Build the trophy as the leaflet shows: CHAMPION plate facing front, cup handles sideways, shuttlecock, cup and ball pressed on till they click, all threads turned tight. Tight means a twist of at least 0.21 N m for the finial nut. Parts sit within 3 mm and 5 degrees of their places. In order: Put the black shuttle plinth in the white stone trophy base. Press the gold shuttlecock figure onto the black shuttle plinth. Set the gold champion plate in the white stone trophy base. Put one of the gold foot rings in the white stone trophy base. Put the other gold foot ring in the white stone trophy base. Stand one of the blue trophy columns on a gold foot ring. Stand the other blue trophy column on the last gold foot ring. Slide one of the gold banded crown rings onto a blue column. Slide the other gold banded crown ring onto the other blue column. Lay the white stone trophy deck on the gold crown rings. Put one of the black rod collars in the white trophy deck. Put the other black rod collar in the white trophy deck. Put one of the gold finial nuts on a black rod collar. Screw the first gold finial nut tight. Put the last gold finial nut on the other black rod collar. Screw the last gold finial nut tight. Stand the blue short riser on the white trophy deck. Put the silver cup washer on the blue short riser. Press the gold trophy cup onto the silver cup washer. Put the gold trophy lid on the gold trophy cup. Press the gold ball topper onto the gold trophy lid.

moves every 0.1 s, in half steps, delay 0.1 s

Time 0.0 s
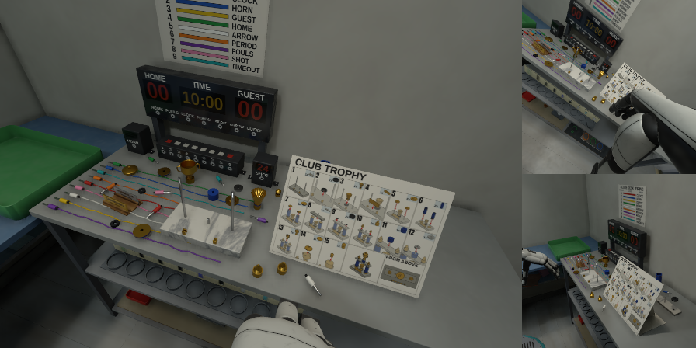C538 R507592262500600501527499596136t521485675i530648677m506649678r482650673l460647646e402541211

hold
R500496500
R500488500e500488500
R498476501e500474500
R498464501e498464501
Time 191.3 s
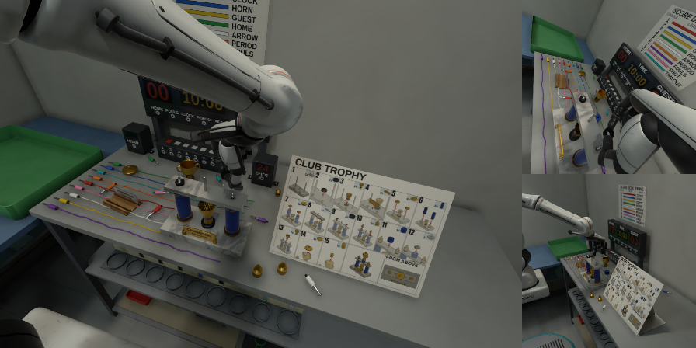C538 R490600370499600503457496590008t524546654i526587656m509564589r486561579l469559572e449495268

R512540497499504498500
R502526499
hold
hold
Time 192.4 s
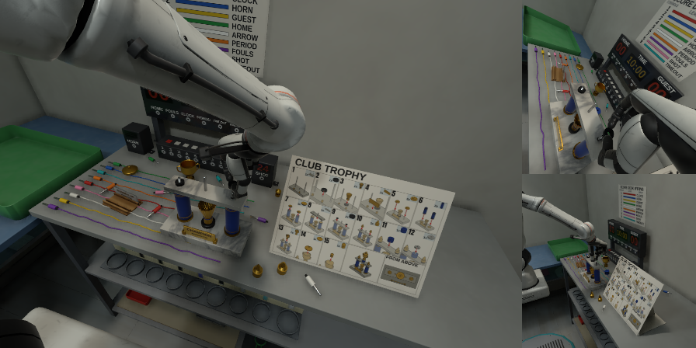C538 R493607370499600503460497592008t524546654i526587656m509564589r486561579l469559572e452496271

hold
R501506497498500501500
R501514497496500501500
R500516500
R500516500
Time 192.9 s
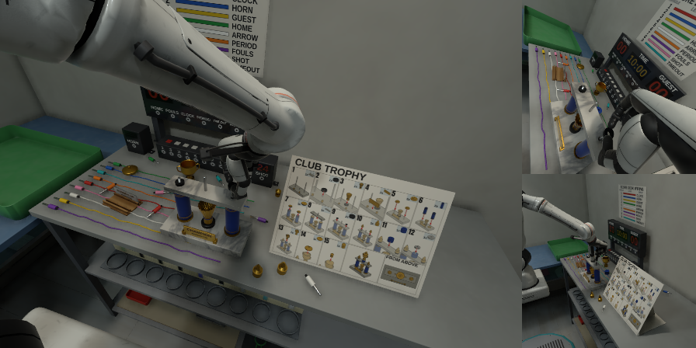C538 R493609370499600501460498592008t524546654i526587656m509564589r486561579l469559572e453496272

R499516498
R499516498
R499520498
R499528498
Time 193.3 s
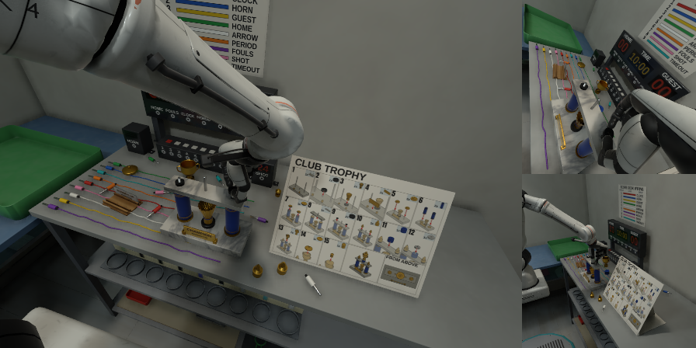C538 R493612370499600501460499592008t524546654i526587656m509564589r486561579l469559572e454496274

R499526498
R499518498
R499508498
hold
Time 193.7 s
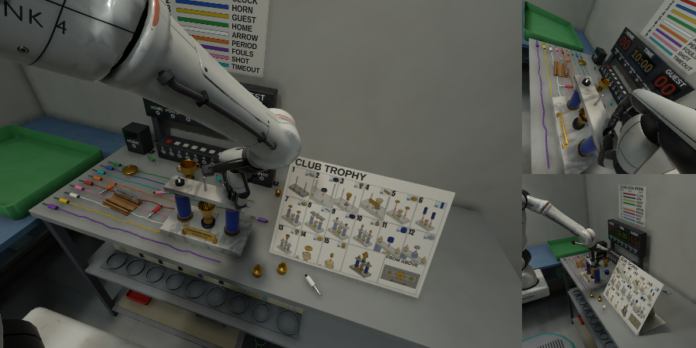C538 R493617370499600501460499592008t524546654i526587656m509564589r486561579l469559572e456497276

hold
hold
Rt501503500i500497499
R499502498t500500501i500499500
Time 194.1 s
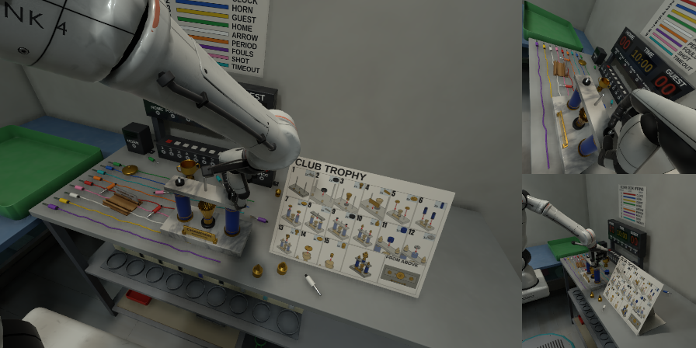C538 R493618370499600501460499592008t524547653i526587656m509564589r486561579l469559572e456497276

R500500500t500499500i500501500
Rt500498500i500502500
Rt500497500i500503500
R499496498t500497500i500503500
R499478498t500494500i499506500m500498506r500500504l501498504
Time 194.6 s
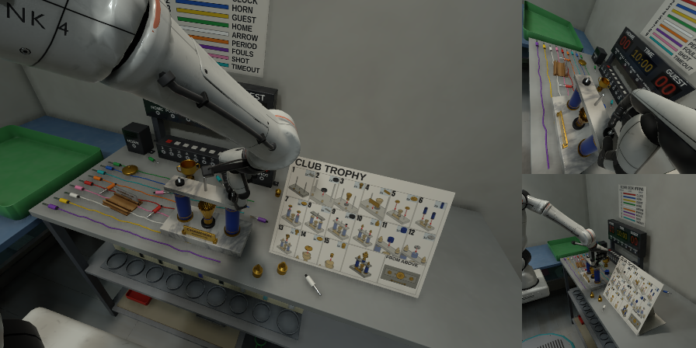C538 R493618370499600501460499592011t524545654i525589656m509564589r486561579l469559572e456497276

R499460498t500495501m500499508r500498505l500498504
R499448498m500500508r500497510l501497508
R501450497m500500509l500499505
R501470497m500499507r500500505
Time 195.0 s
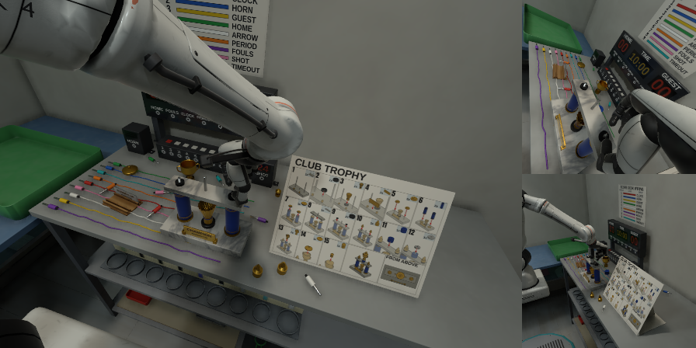C538 R493612370499600501460499592018t524539654i524594656m509563596r486559584l469558576e453496272

R500490500m500499506r500500503l500500502
Rr500500503l501500502
Rl501500502
Ri500500501r500500502l501500502
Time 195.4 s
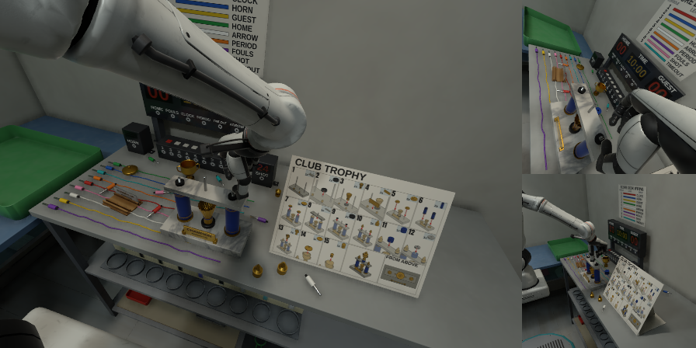C538 R493607370499600501460499592019t524538655i524595656m509562605r486558592l469556581e452496271

Rt501496505i499506508m499500506
Rt500482517i501522519m498502529l500499502
Rt501462522i504541520m498531559
Rt499458515i506542511m500576563r500499500
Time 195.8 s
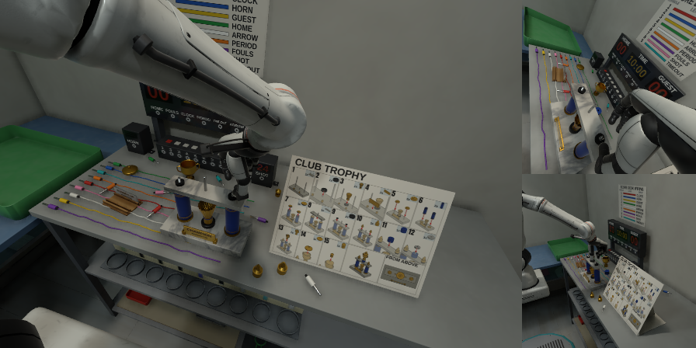C538 R493607370499600501460499592037t524528667i524610672m508561624r486558594l470556584e452496271

Rt499466504i507525503m502574541
Rt497483499i506513499m502556513
Rt498491498m501524500
Ri502503499
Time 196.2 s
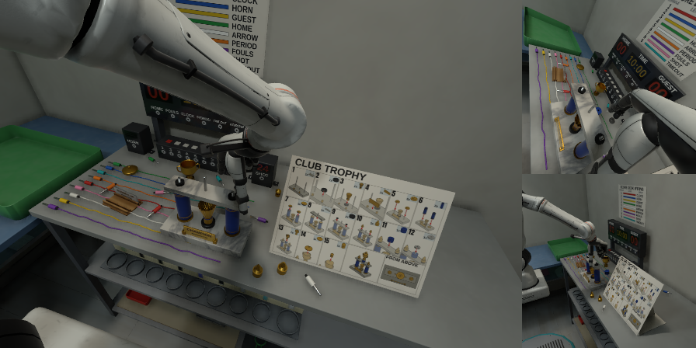C538 R493607370499600501460499592136t522486676i532647678m509643678r486557594l469555584e452496271

hold
R504498494500506500500t500506501i501495500m500494500
R514498488500520500500t500512501i500490500m500488500
R523498482500532500500t500516501i500490500m500487500
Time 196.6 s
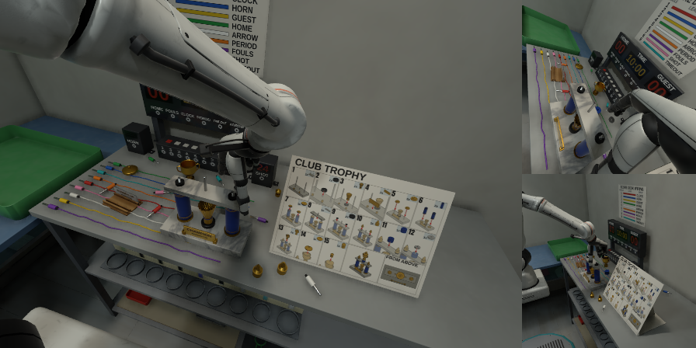C538 R494607369499600501464499593135t522488676i533642679m509646677r486557594l469555584e452496271

R526498479500536500500t499513500m500487500
R526500479500536500500t500512500i500493499m500487500
R526500479499536498500t500514500i500489500m500487501
R525500481499536498500t500514500i500489500m500488500
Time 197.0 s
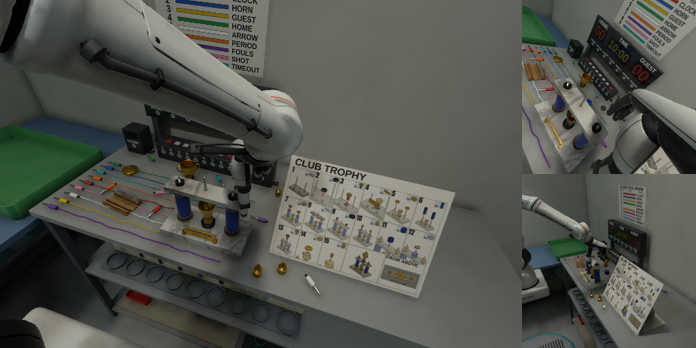C538 R499607365498600501490499600103t521506676i533631678m509628677r486557594l469555584e448495266

R525500481501536497500t500512500i500488500m500488500
R525502481499536498500t500510500i500489500m500488500
R524502480499536498500t500509500i500489500m500488500
R524504480499534496500t500509500i500488500m500488500
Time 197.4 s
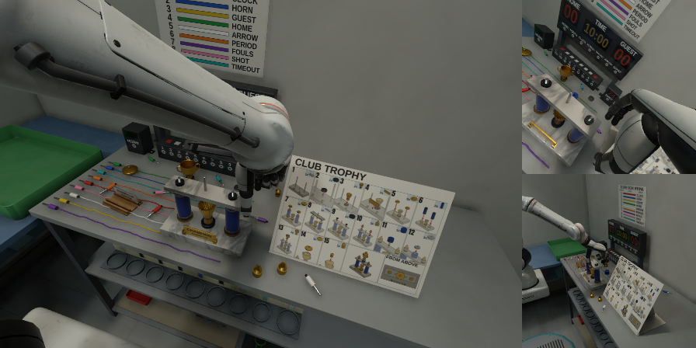C538 R505607361498600501519499598073t521521677i533616678m509613678r486557594l469555584e444494261

R526504479499534496500t500509500i500488500m500488500
R527504481499536498500t500509500i500488500m500489500
R525506481499536498500t500509500i500489500m500495500
R525506481499536496500t500502500i500494500m500497500
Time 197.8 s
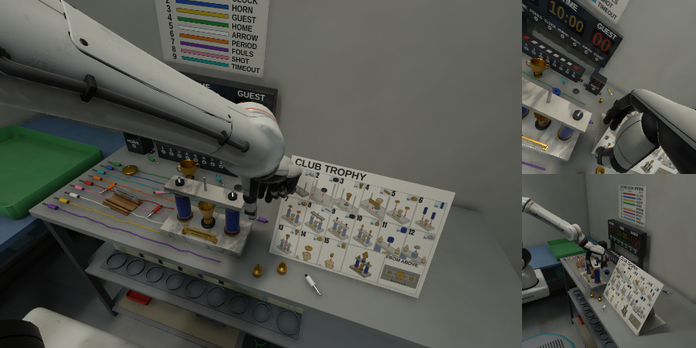C538 R511609357498600502545499589047t521532677i533601678m509598678r486557594l469555584e441494258

R523508482497534497500t500503500i500497500
R522508485497532499500t500501500i500499500m500498500
R522508485499532498500t500505499i500497499m500497499r500501498l501500498
R522508485499530498500t500501500i500499500m500499500r499500500l501500500
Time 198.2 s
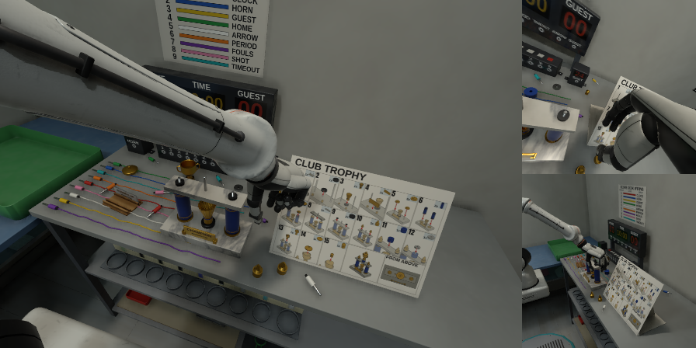C538 R516610353498600501567500574040t521535677i533597678m509596678r486557594l469555584e440494257

R522510485499530498500t500501500m500501500r500500501
R523514482497534497500
R521516483497536497500
R524516484497536499500
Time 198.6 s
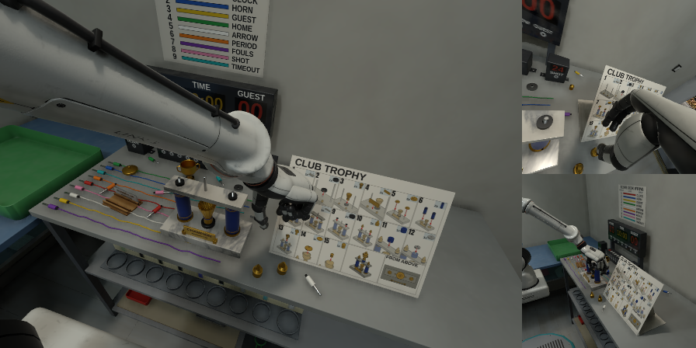C538 R521613349499600501583500556038t521537676i533596678m509596678r486557594l470555584e441494258

R522518485499536498500
R520520486499536498500
R518522486497536499500
R519524488497536497500
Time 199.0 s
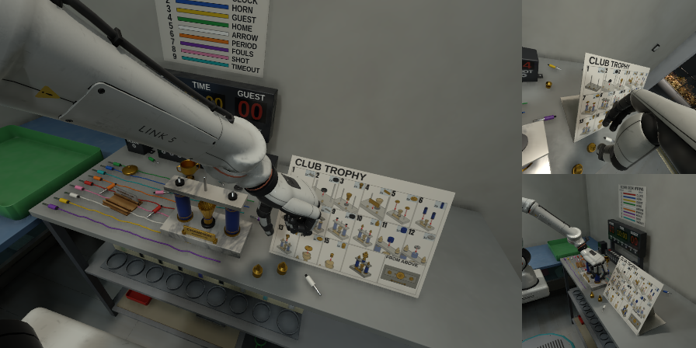C538 R525617346499600502595501531038t521537676i533596678m509597678r486557594l470555584e444494262

R517524489499536496500
R514526488499536498500
R512530491497536499500
R510530494497536499500
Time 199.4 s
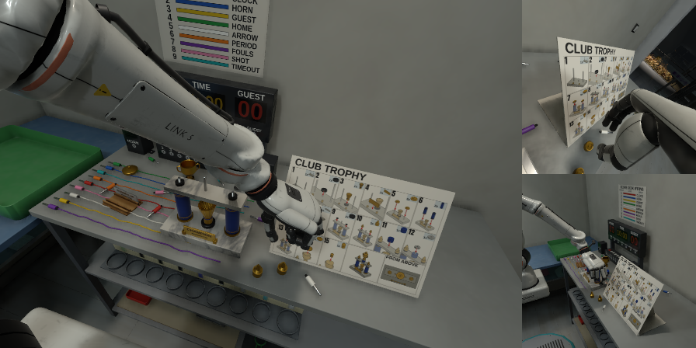C538 R528622344500600502600500506038t521537676i533596678m509597678r486557594l470555584e449495269

R508530493498536501500
R507530495500536500500
R503532497500536500500
R503532497498534501500
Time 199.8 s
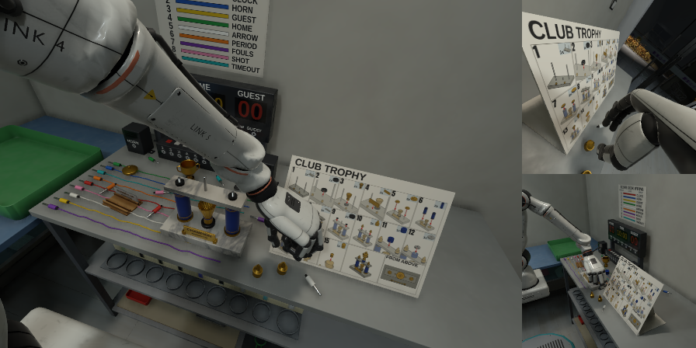C538 R530630343500600501597500475038t521537676i533596678m509597678r486557594l470555584e455497279

R501532497498528501500
R499534498500520500500
R499524498499510498500
hold
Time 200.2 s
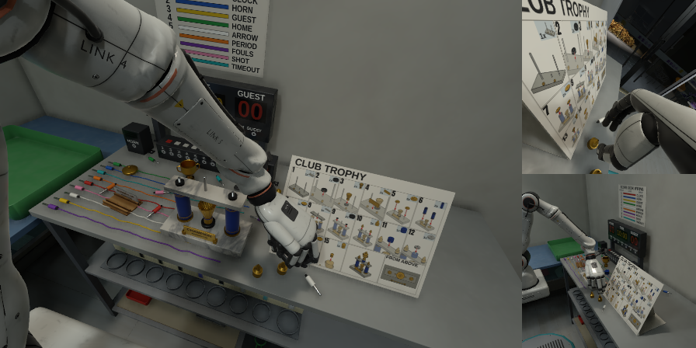C538 R530638342500600501590501457038t521537676i533596678m509597678r486557594l470555584e460501288

R500498500500500500500
hold
R501500497
R501518497
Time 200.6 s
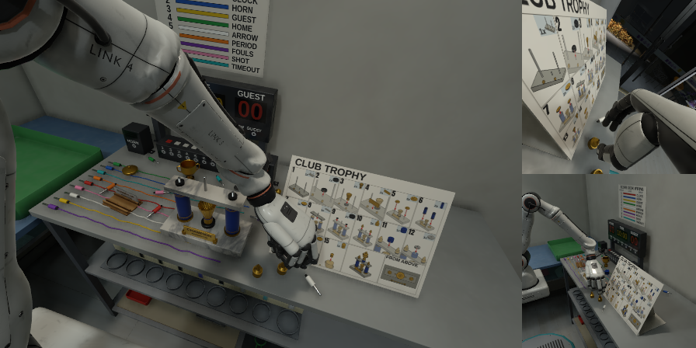C538 R531638342500600500590500456038t521537676i533596678m509597678r486557594l470555584e460501289

R499544498
R500560500
R500562500
R499552498
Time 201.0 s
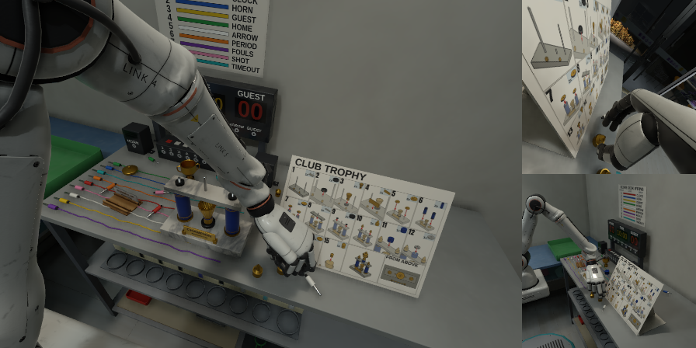C538 R531648342500600500590500457038t521537676i533596678m509597678r486557594l470555584e463504294

R497538499
R497520499
R499508498
Ri501501500
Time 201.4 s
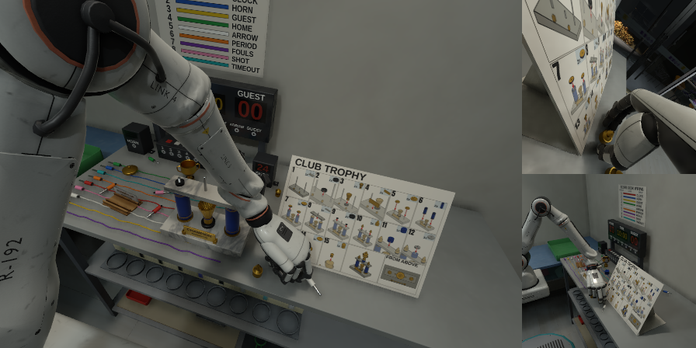C538 R531655343500600500590500456038t521537676i533596678m509597678r486557594l470555584e467508300

hold
Ri501499500m500499500
Rt500504500i500495500m500495500
R499500498
Rt500505500i500494500m500495500
R499502498t500504500i500495500m500495500
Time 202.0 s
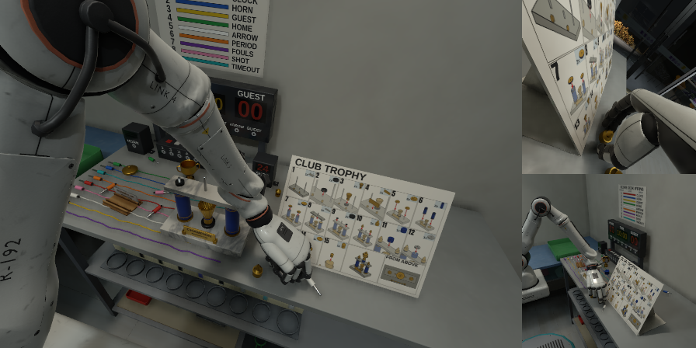C538 R531655342500600501590500456033t521539677i534592678m509593678r486557594l470555584e467508300

Rt500505500i500495500m500495500
Rt500505500i500494500m500495500
Rt500506500i500494500m500495500
Rt500506500i500494500m500495500
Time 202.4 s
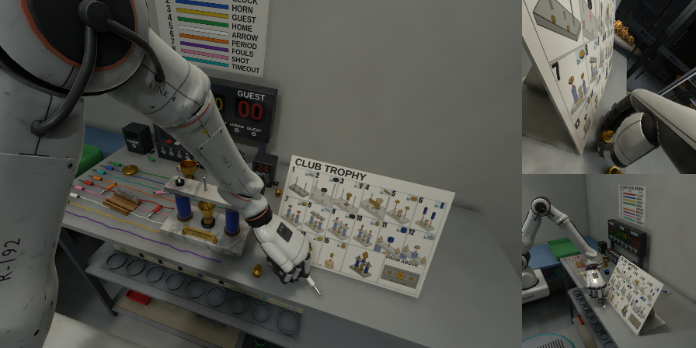C538 R531655343500600501590501457025t521541677i534587678m509588678r486557594l470555584e467508300

Rt500502500i500494500m500495500
Rt501509498i499497499m500498499r500500499
Rt502518495i498493497m500494497r500500496l500501497
Rt503528491i497490496m499491495l501500496
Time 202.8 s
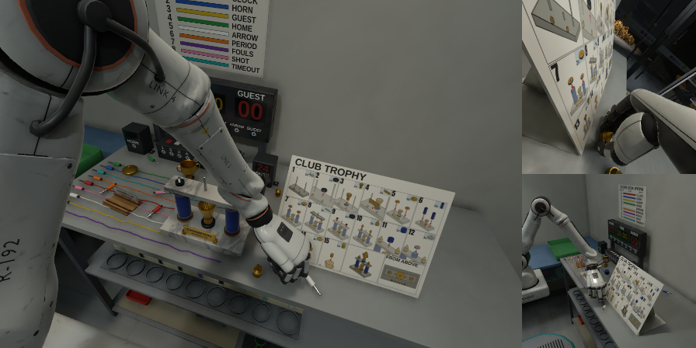C538 R531655343500600501590501456020t521542678i534581679m509583678r486557594l470555584e467508300

Rt503528491i498488496m499489495r500500496l501501496
R499488498t502527491i498487495m499488494r500500496l501501496
R499466498m500488495r500500496
R499448498500488500500i497487495r500500496l500501497
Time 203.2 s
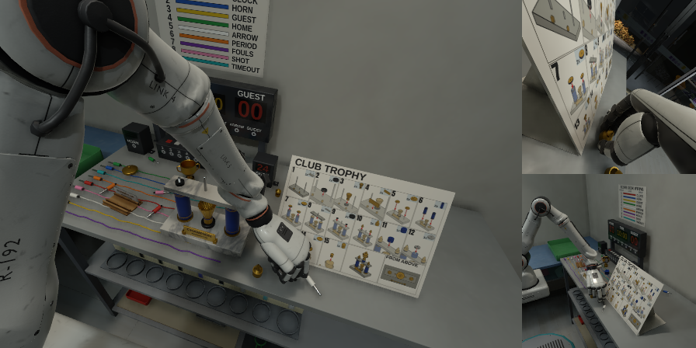C538 R531654342500600500590500456016t522545677i534582678m508584678r486557589l470556580e466507299

R499444498500472500500r500501496l500501497
R497444499500460500500
R496444500498456501500r499501496l500501497
R494446500500454500500
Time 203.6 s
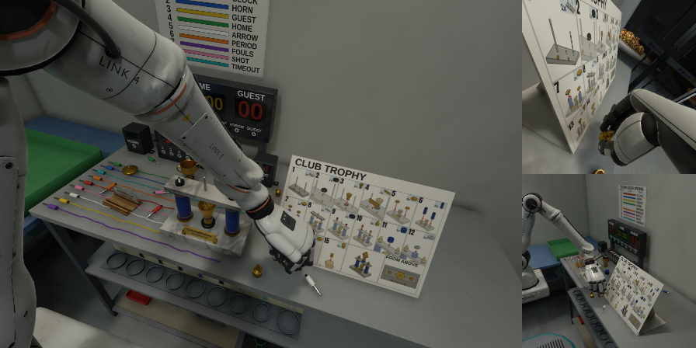C538 R531643343500600500597500474016t521545677i534581678m509584678r487558584l470558576e461501289

R492450501500454500500r499501497l500501497
R488450503500452500500
R487448505501454502500r500502498l500501499
R485450506501454502500
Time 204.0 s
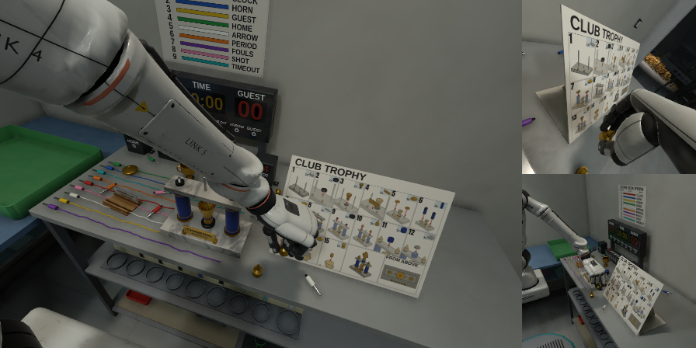C538 R529632343500600499599500511016t521545677i534581678m509584678r486558580l469559573e453496274

R483452507501454502500
R481458507501458502500r499502499
R483464507503466501500
R486470508503470501500
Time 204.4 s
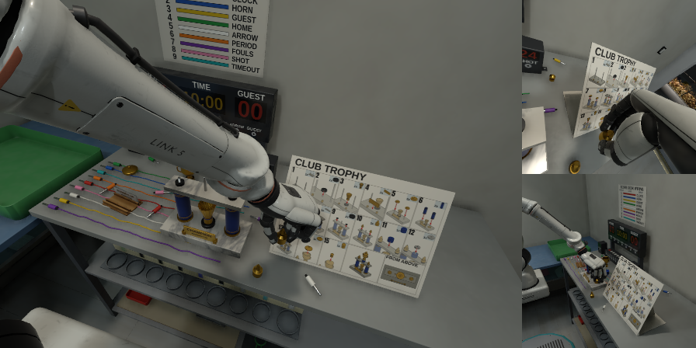C538 R525621345500600499590501543016t521545677i534581678m509584678r486560579l469560572e445494263

R486474508501472502500
R484476509501472502500
R481476507501472502500
R481476507501472502500
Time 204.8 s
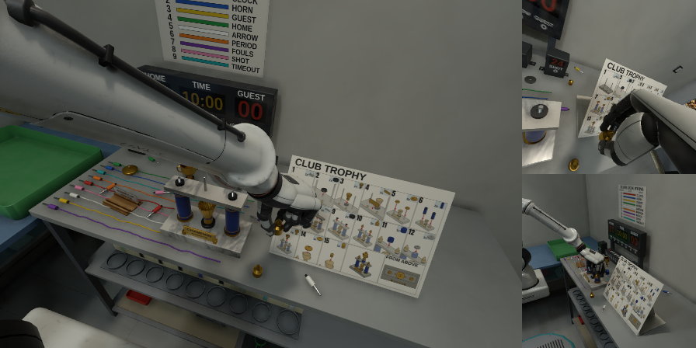C538 R522615347500600499578500563016t521545677i534581678m509584678r485561579l469560572e441494258

R480478510501472502500
R479476513501472502500
R475474512500470504500
R471476514500464504500
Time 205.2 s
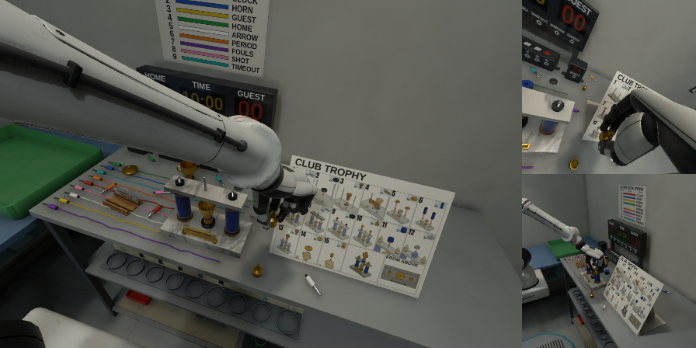C538 R518610349501600499562500579016t521545677i534581678m509584678r485561579l469560572e438494255

R466474518501458504500
R463472519501456504500
R459472521501454504500
R457474522501454504500
